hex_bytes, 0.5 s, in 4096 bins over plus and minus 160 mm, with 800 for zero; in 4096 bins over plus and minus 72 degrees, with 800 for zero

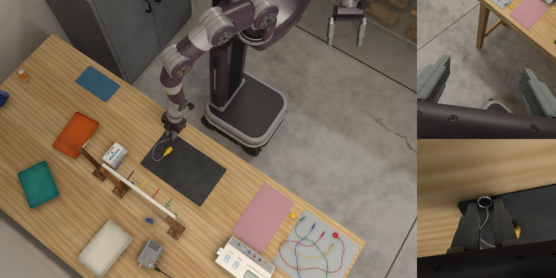R -177 1538 579, -19 95 -25, 80 0 -60, 21. L 472 1164 788, -1 67 -74, -100 0 2, 94. Base. Camera 1554, -1 94 34, 100 1 0

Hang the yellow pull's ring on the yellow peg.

7C080E7968067E27F7D59800800800800800800000800800800
